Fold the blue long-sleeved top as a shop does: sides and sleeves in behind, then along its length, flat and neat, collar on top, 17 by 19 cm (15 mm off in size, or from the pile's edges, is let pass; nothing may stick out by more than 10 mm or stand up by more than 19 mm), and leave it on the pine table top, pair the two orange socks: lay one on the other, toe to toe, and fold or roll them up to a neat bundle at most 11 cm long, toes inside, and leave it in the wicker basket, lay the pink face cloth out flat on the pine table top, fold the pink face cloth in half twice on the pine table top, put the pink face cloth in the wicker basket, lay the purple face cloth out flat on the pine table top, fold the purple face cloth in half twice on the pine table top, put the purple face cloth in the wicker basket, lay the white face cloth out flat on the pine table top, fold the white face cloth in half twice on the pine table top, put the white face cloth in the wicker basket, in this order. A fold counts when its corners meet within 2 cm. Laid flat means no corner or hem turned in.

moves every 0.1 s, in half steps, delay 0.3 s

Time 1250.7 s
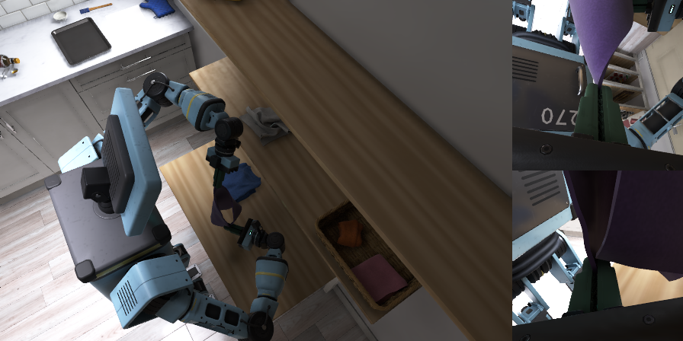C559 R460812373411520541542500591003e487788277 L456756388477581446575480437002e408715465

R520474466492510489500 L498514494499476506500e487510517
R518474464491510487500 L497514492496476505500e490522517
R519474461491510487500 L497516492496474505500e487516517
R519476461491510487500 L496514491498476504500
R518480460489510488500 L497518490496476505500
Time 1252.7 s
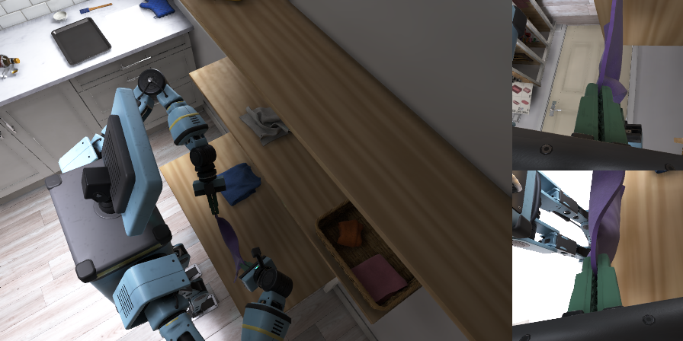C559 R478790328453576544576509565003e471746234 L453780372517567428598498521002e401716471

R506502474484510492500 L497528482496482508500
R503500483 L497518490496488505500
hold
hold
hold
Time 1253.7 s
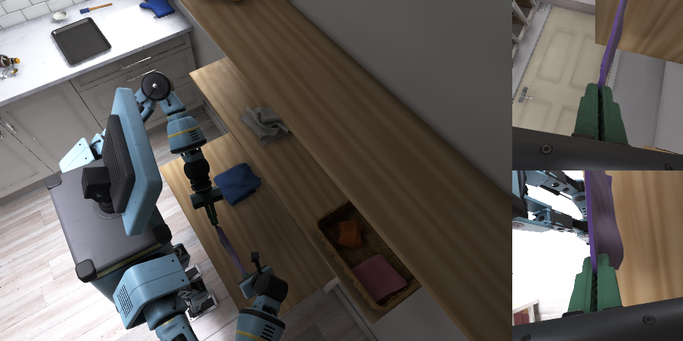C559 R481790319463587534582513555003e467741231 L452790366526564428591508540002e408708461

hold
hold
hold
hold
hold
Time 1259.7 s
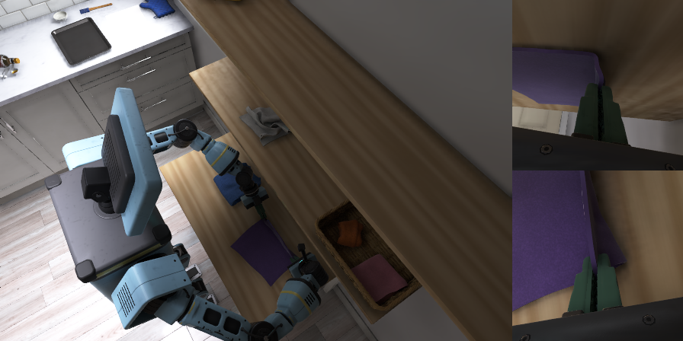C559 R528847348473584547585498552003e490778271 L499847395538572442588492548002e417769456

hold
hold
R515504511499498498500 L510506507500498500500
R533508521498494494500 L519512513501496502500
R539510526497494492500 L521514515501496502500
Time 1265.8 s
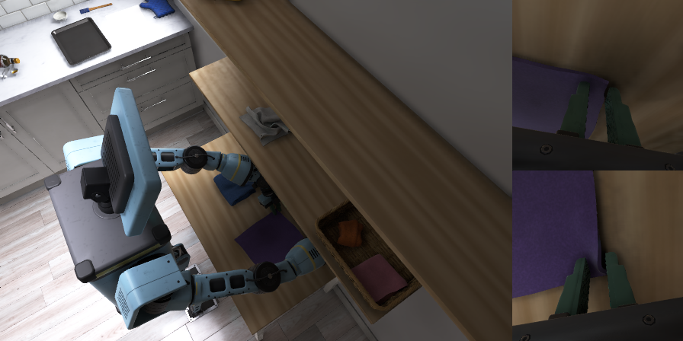C559 R547857365483596521579500562015e494778315 L515856405529589464578500562015e429774428

R496504495500500500497 L496506498501500502497
R496506495 L495506496
R496506495500500500495 L495506496500500500495
R494504495 L495504496
R495506494
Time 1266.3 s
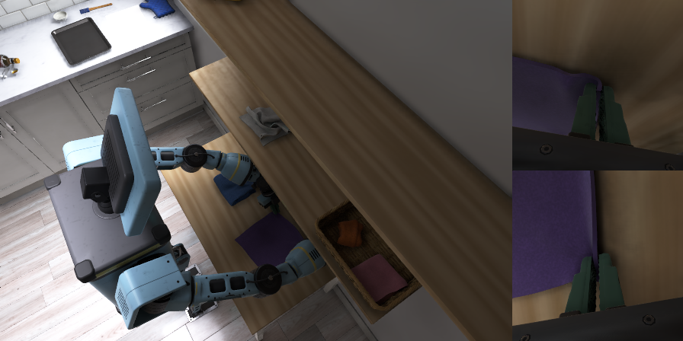C559 R546856365483596522579500562006e495778313 L514856404529589464578500562006e429774429

hold
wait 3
L498506497
Le494512502
Le492520503
Le491520501
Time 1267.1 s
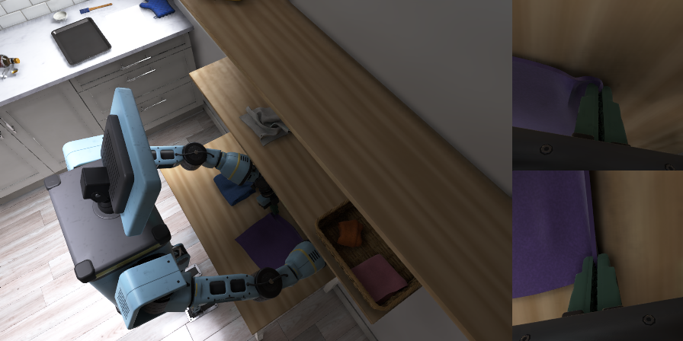C559 R545856364484596522579499562003e495778310 L513856404529589464578499562002e428773431

Le492520499
Le490522497
L499504498e490522497
Le492520496
Le492520493
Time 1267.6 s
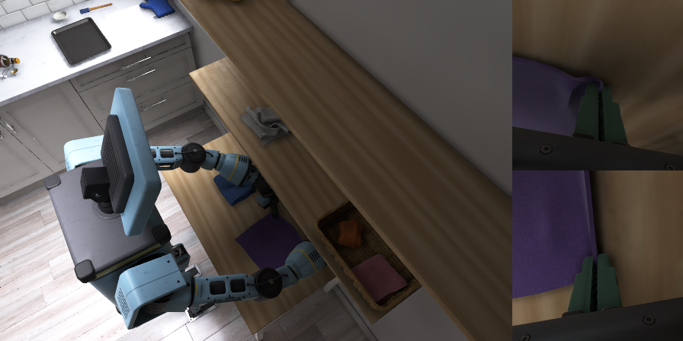C559 R545856364483596522579499562003e496778310 L513856404529589464578500562002e427777432

Le491520491
Le493518490
Le495518489
Le493518488
Le493518488
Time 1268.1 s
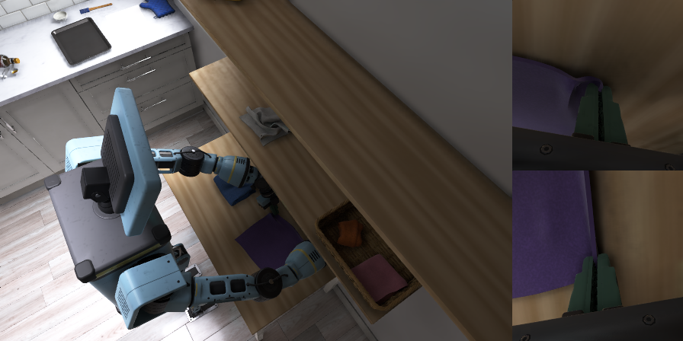C559 R545856364483596522579499562003e496778310 L513856404529589464578500562002e425782431

Le495516486
L500504500e495516484
Le495516484
Le497514482
Le496512481
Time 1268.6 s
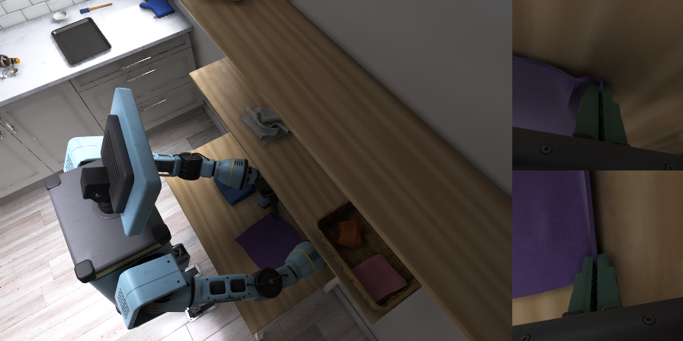C559 R545856364484596522579499562003e495778310 L513856404529589464578500562002e423786428

Le497510480
Le497510480
R498500497502500499500 L500498500505500496500
R495492494505500494500 L496488498510500493500
R491484491509500489500 L492480496512500489500
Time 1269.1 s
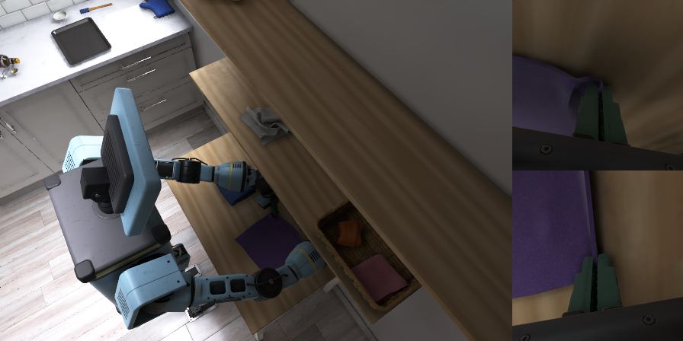C559 R545856364483596522579499562003e495778310 L513856404529589464578500562002e422790423

R489478491511500487500 L490478493512500489500
R487478489511500487500 L487478492512500489500
R487480489510500490500 L487480492513500491500e470530500
R486480488510500490500 L486482491514498492500
R485482486509500489500 L485480489514498492500
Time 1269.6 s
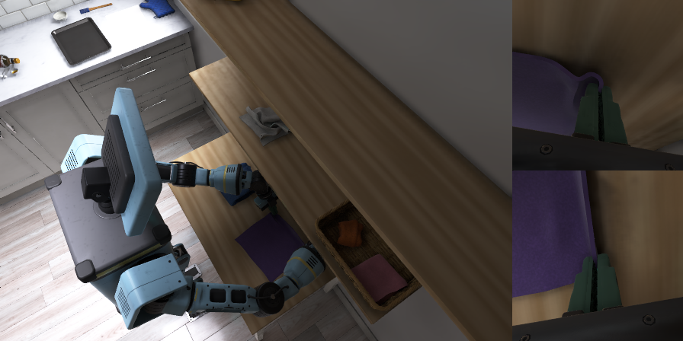C559 R544853363491596527578490562003e496777297 L512852403535589471578490562002e415798424

R482482486509500489500 L483480487514500492500
R482480486509500489500 L481482487514500492500
R486486488509500491500 L486486491510498493500
R492496493
R499500498
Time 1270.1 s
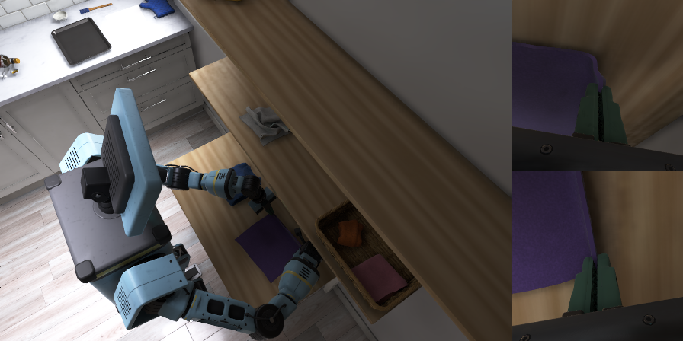C559 R540848359501593535576476560003e495775280 L507846400542589483576475560002e408805424

hold
L500500500
hold
hold
hold
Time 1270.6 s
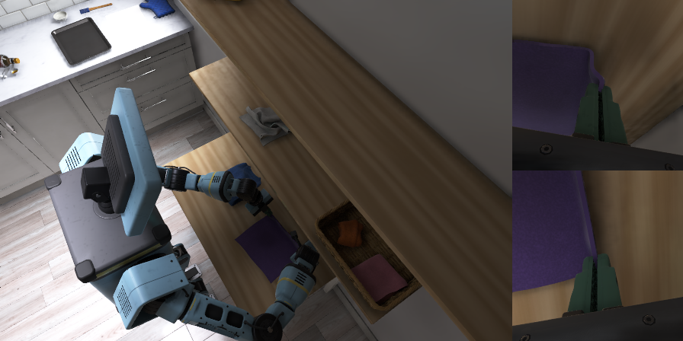C559 R538845358505592539575471559003e493774275 L506844399545588487575471560002e406807424

R487484489504500492500 L486484491506500495500
R473468480508500487500 L470468480513498491500
R466466473509502486500 L461466474515498489500
R463474473508502487500 L460474475513498491500e474520502
R463482473507500490500 L460484475512498493500e476518500
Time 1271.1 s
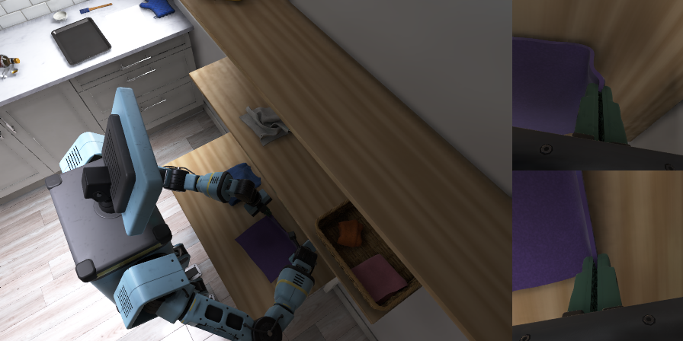C559 R536843356509591541574467559003e493774272 L504841397547587490574467559002e405808424

R462488471507500492500 L457490472509498496500e476516495
R459492468505500494500 L454492471509498496500
R458496466504500495500 L453498470509498499500
R459506468 L453506470506498501500e471522474
R460514469 L456512470506498501500e466524463
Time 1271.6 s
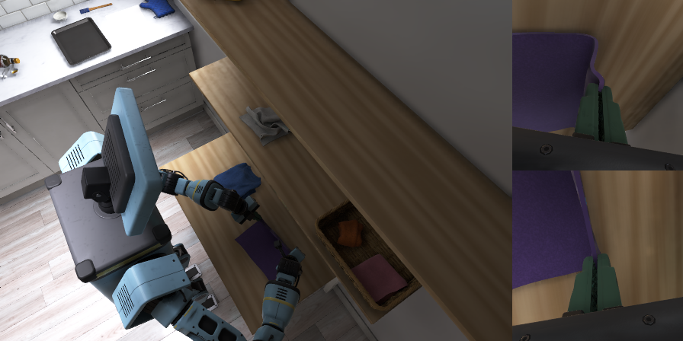C559 R526837349518586547570455555003e487768257 L492835390554584500570455556002e398813424

R460522469500500500500 L457522472505496504500e465522466
R466526470 L458528473e464520467
R467532472 L461530477504498502500e458522463
R470532472 L465528479
R472532476 L467530479e476510495
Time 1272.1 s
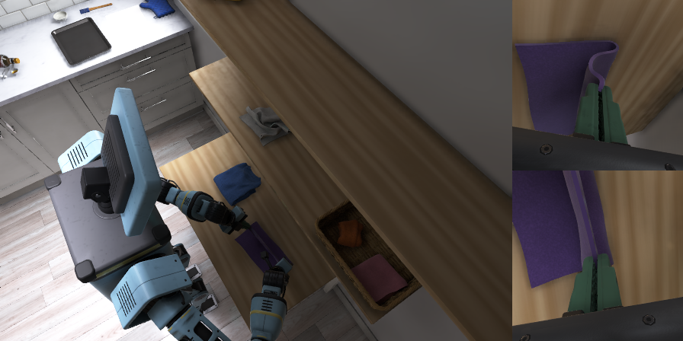C559 R514840341519585549569453554003e481765247 L480839381553584505569453555002e389819417

R477528479 L471530484502498503500e484504505
R488520487 L482518493
L494506499
L498504501
R505502496
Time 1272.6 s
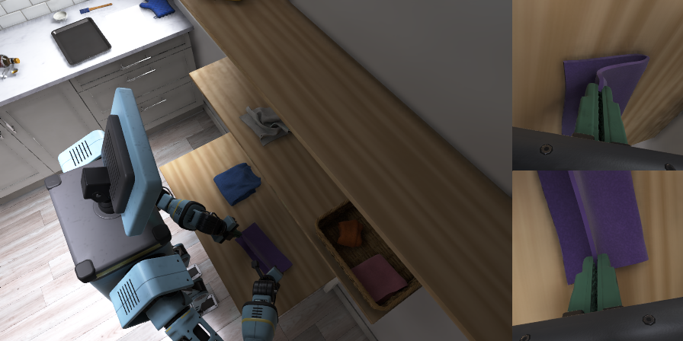C559 R506847335519585549569453555003e477764243 L471846375552585507569453555002e381823412

L498502501
R502508493 L493508498e498500507
R500514490 L488516494e497502510
R499516491 L489518495e495502506
R499516491 L491518494e492502503
R500514490 L492516496
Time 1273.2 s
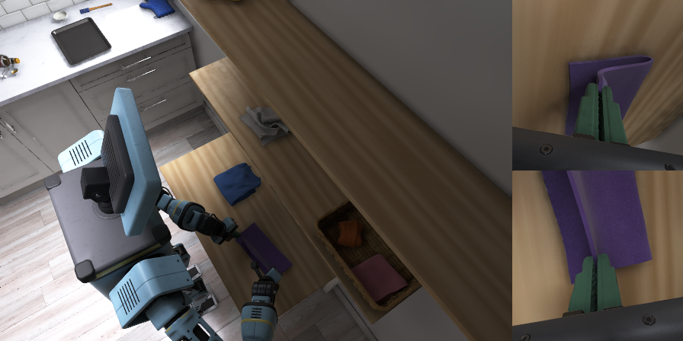C559 R506848334519585549569453555003e477764243 L470847375552585507569453555002e380823412

R501514492 L492518496
R502514493 L493516498e498502507
R502512493 L496514501e502500513
R504508495 Le503498510
L498504504
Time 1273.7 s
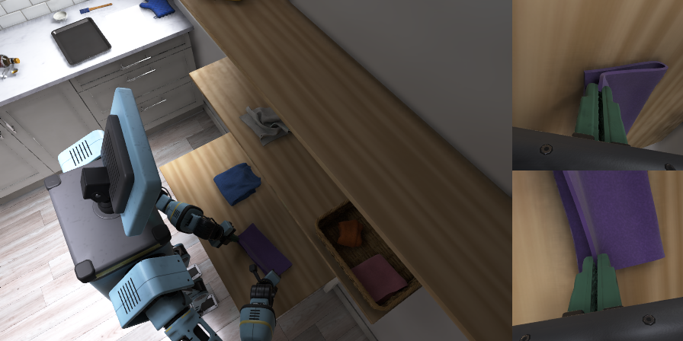C559 R504852333519585549569453555003e476765243 L468852372552585507569453555002e378824412

hold
hold
R501502494
R499502491
R497502490
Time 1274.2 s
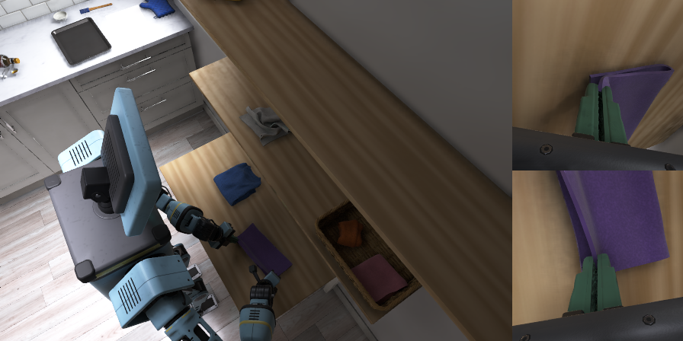C559 R504853333519585549569453555003e476766243 L468853372552585507569453555002e378823414

R496502491499500498510 L500502503500500500510
R496502491499500498506 L500502503501500502506
R497500492500502500506 L497500500501500502505
R496500495 L496498495
R495502496500500500512 L494500495500498500507
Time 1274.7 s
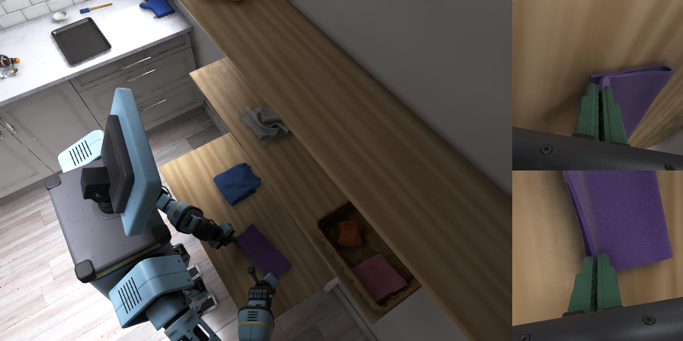C559 R503853332519585549569453555003e475765242 L468853372552585507569453555002e378823414

R494502495 L494500495
R494500495498500501507 L492500493500500500509
R495500496 L494500495
R495500496 L495498496
R494502495495498506500 L495498496497498502500e506498505
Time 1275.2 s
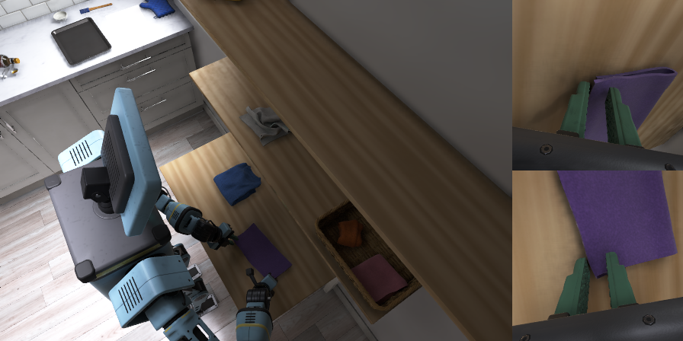C559 R501854330520585549569453554019e475764241 L466854371552585508569453555019e378824413

R492502493489496513500 L495498494493498508500e513496508
R494502492486496515500 L495498496491496511500e513496501
R492500493488496514500 L495496496493496510500
R494490495493498510500 L495488496495498506500
R496478495 L494478495
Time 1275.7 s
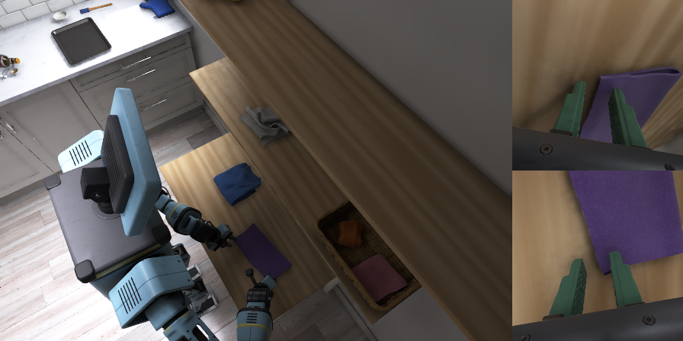C559 R500854328515588545571459557026e475764241 L464853370549587506570456557026e378824414

R498462497 L494466495
R496454498 L495462496
R498470497 L498474497
R500490500
hold
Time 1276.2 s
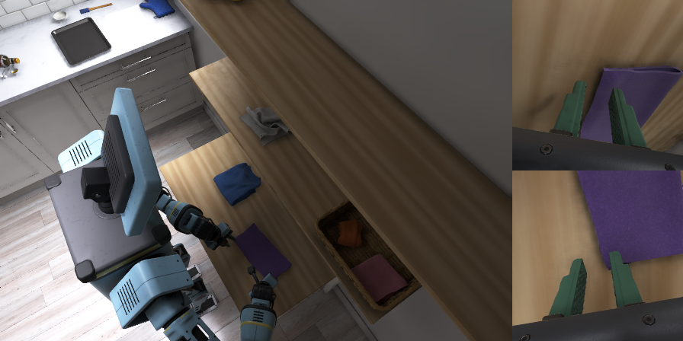C559 R498849327507591540573468560026e476761240 L463848369545589503571462560026e380823412

hold
R505498504498512504500 L489492513504516502500
R512494506496524508503 L479484523508530504500e487504522
R515494507494530509500 L474482526509536506500e486502525
R515496507494530509504 L473484524508536507503e495498538
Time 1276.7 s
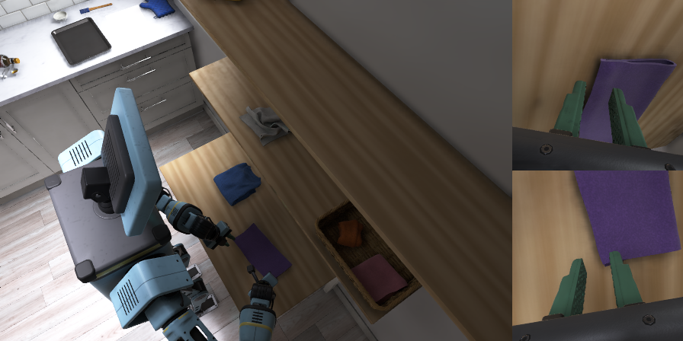C559 R498845326507591540573468560026e475759239 L462845368545589503571462560026e380823411

R515496507495530511500 L477484526508534507500e501494546
R512498506495528511500 L478486524508534507500e502492543
R512496506496528508500 L478484524509536506500e502490543
R512498506494530509500 L476486525508536507500e503488545
R512500506495530511503 L476488525508534507500
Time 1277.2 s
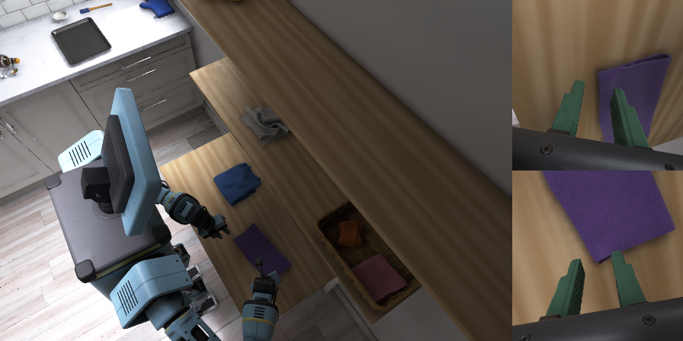C559 R501844328509594534589477540030e477761242 L456841375540591496587463531029e378823421

R513498508495530511504 L475488523508534507500
R514500505494530509500 L477488522508536507500
R512500506494528509500e515504517 L478488524508536507503
R512500506495528511500 L478490524509534506500
R512500506495530511500 L477492522509534506500
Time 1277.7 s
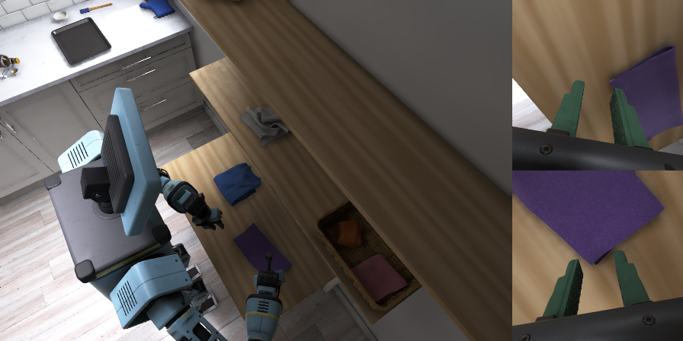C559 R505843330509596527598487514034e480764246 L449837381533594491594466497029e379820432

R509500506496528508503 L478492521508536507500
R509500506496526508500 L478492521506536505500e511470552
R509502506496526508500 L479494523506534505500e520454567
R512504506496524508500 L479494523508534507500e519454560
R512504506496524508500 L479494523508536507500e519452553
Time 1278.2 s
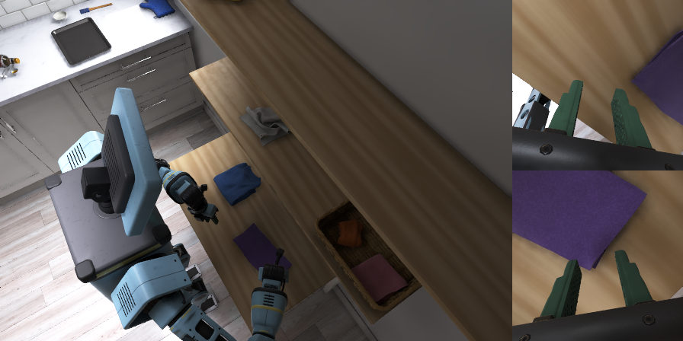C559 R508843331507598521599496489037e483766250 L443834387526596489590472466032e379816442

R509506506496524508500 L478494521508536507500e514458547
R509506506496524508500 L478494521508534507500e508468534
R509508506496524508503 L480494520508534507500e508468531
R511508505496524508500 L481494521509536506500e508466529
R509510506497524510500 L480496520508534507500e506472525
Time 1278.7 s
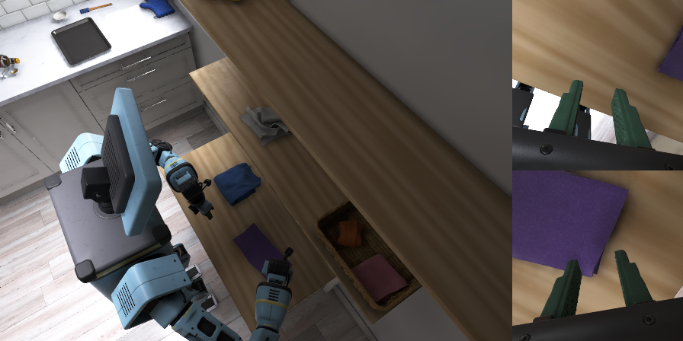C559 R511844333503599515593503463037e485769255 L437832394516598489572481433032e384803458

R509510506496524508500 L480496520508534507500e510462530
R508512507496524508500 L480496520508536507500e511458529
R509510506496524508500 L483496520509534506500e507468522
R508514504496524508500 L481498519506534505500
R509514506496524508500 L481498519508536507500
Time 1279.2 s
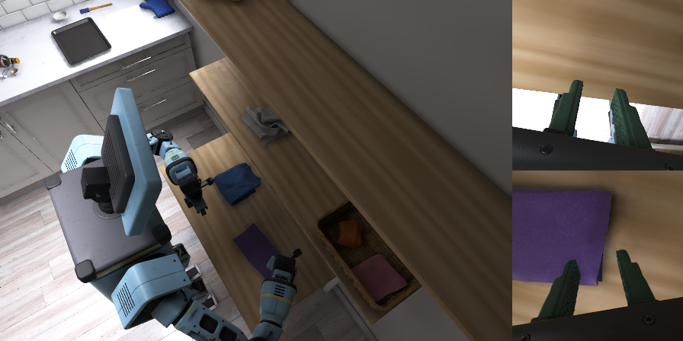C559 R513847335498599511581508442040e487772259 L431831399507599493546490412032e386794466

R508512507496522508500 L483498517509534506500
R505508504498512504500 L490500510505520504500
R503502500500504500500
hold
hold
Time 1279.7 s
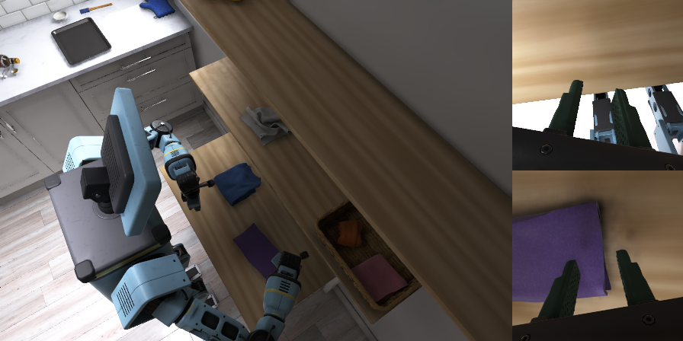C559 R516850336493599509565511425040e488775264 L426830404501600500514499401032e387788471

R498510501
R498518501 L500500500
R498520501
R500520500
R498520501
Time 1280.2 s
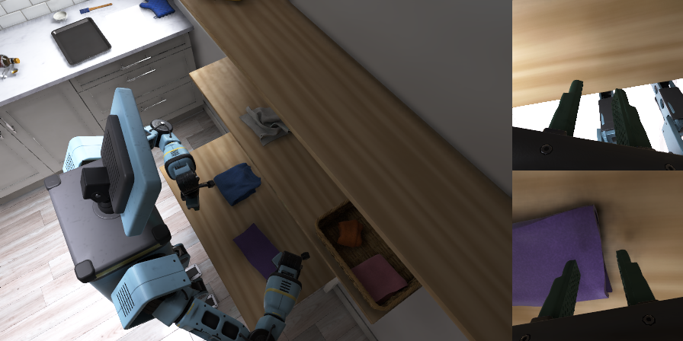C559 R516851337493599509564511424040e488775265 L425830405500600500512500401032e387787471

R498518501
hold
R500504500
hold
hold
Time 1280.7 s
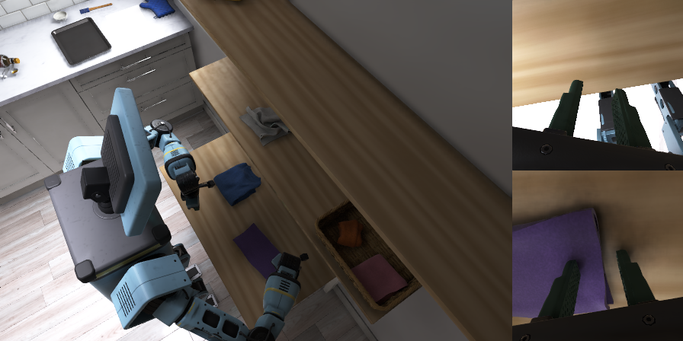C559 R516857337493599509564511424040e488778266 L425830404500600500512500401032e387787471

R498500501500500500496
R497500502500500500491
R498502504
R498502504500500500495
R497500502
R497500502500500500495
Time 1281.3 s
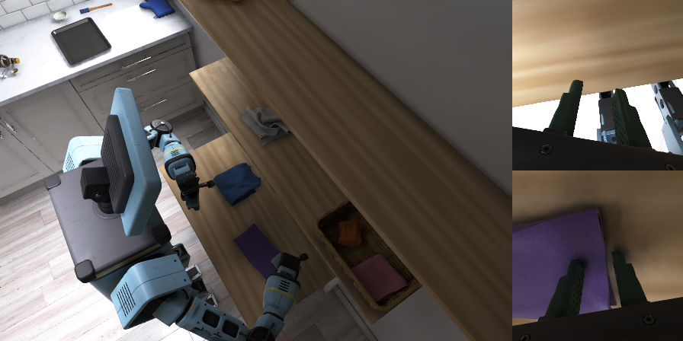C559 R515857337493599509564511424031e488778266 L425830405500600500512500401032e387787471

R498502504
R498502504500500500494
R496502505
R495502504500500500494
R495502504
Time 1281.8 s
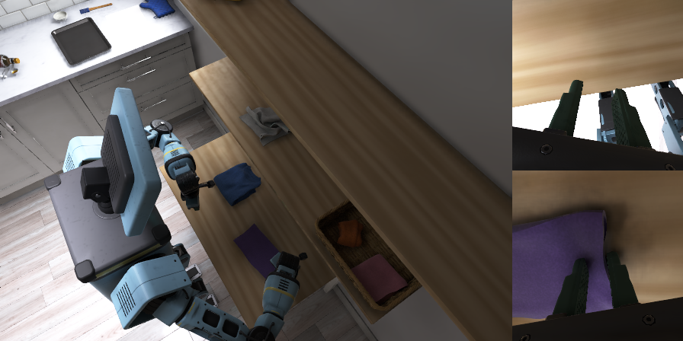C559 R515857338493599509564512424022e488778267 L425830404500600500512500401032e387787471

R495502504498500501496
R495502504
R495504504500500500495
R495504504500500500495
R495506504
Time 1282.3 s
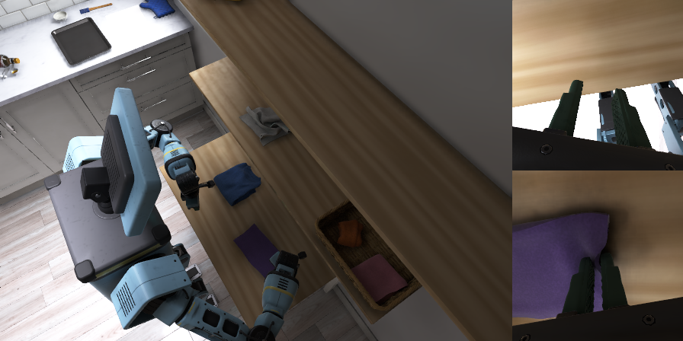C559 R514856339493599509564511424009e488779267 L425830404500600500512500401032e387787471

hold
hold
hold
R496500501499500498500
R496492501495500496500
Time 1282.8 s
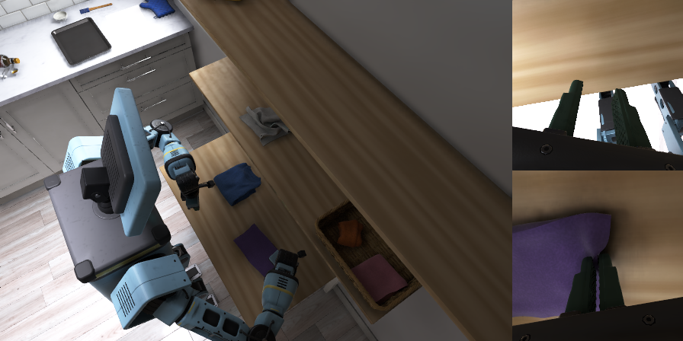C559 R514856340493599508564511424006e488779268 L425830404500600500512500401032e387787471

R496486501494500495500
R498480504494500495500
R495474506491500494500
R491474509489500491500
R489472513487500489500
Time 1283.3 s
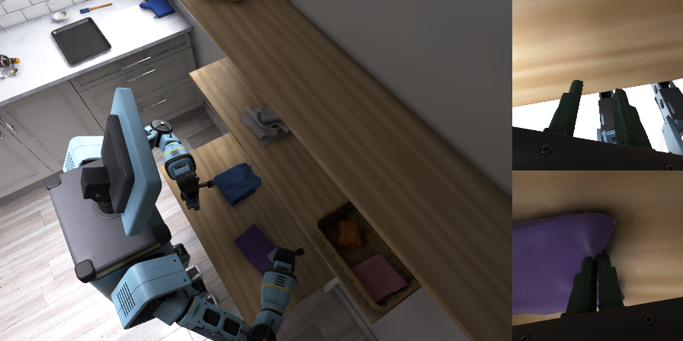C559 R513853340496600505564506423005e489778268 L425830405500600500512500401032e387787471

R489474515489500491500
R493484510492500493500
hold
hold
hold
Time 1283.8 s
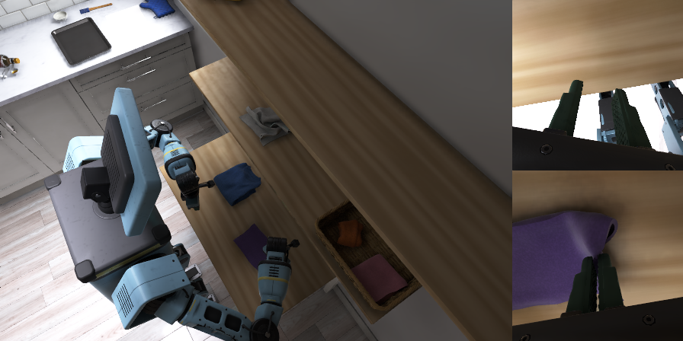C559 R510846343504600495564494423005e491777272 L425830405500600500512500401032e387787471

R489482513492500496500
R478464524485500489500
R472462530482500486500
R472468533482498486500e517498557
R472472536483500487500
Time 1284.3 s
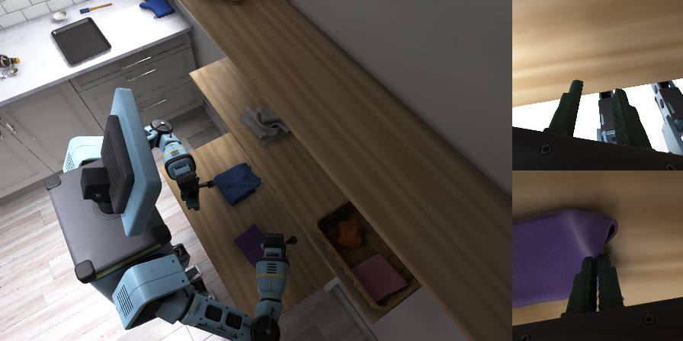C559 R509843345507599491563488424005e492777274 L426830404500600500512500401032e387787471

R470476537485500489500
R464482539485500489490e509504570
R463486542486500488500e513488575
R463496542487500489500e512478578
R465504540490500493500e509474577
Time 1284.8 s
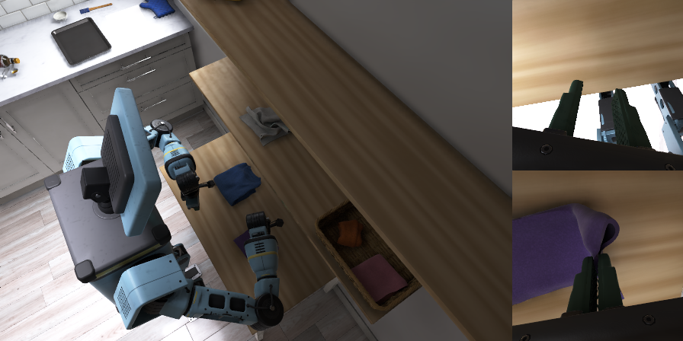C559 R500835355520595476561469427003e495778289 L425830404500600500512500401032e387787471

R465510540491500494500e504476576
R467514539491500494500e498478576
R468522538e492482568
R469528535496500498500e490492557
R471530531e485506548
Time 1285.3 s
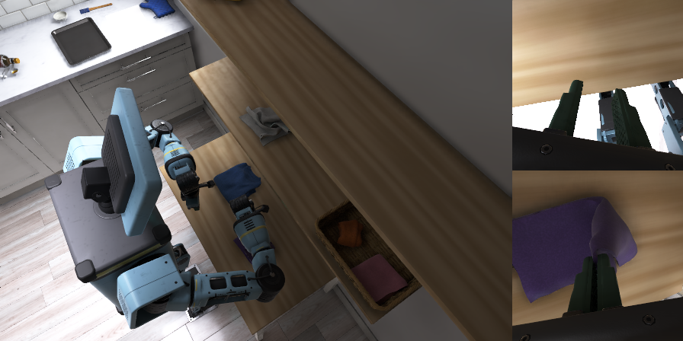C559 R490835366528590466558456431003e498773310 L425830405500600500512500401032e387788471

R472532530
R476530528
R479528523
R488518514
hold
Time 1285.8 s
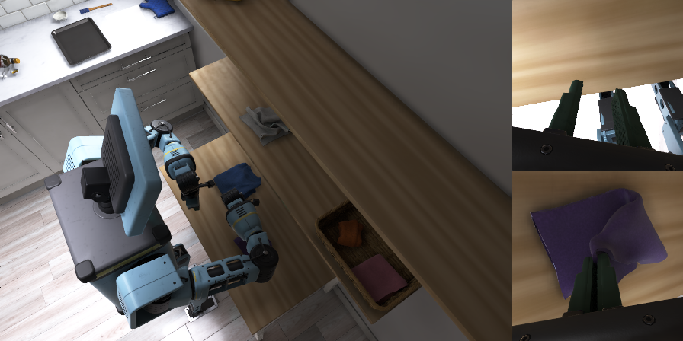C559 R483843375530588464557453432003e494772326 L425830405500600500512500401032e387787471

hold
hold
hold
hold
R498500501
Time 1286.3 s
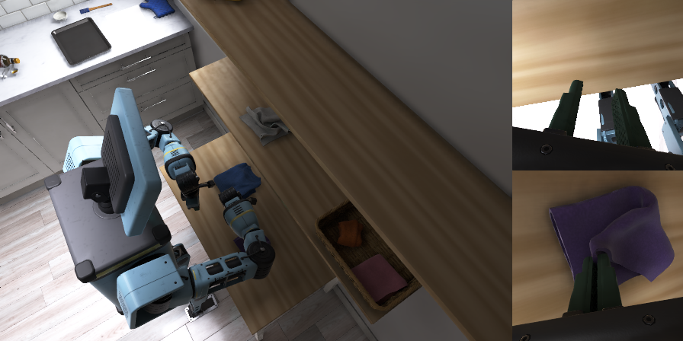C559 R480846378530588464557453432003e492775329 L425830404500600500512500401032e387787471

R493508508
R487516512
R485518513
R487516512
R491514509
R493512508
R495510506
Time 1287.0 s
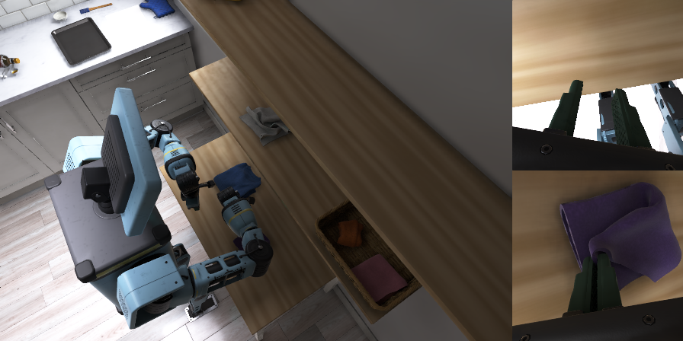C559 R478849379530588464557453432003e490777332 L425830405500600500512500401032e387787471

R498510504
R498506501
hold
hold
hold
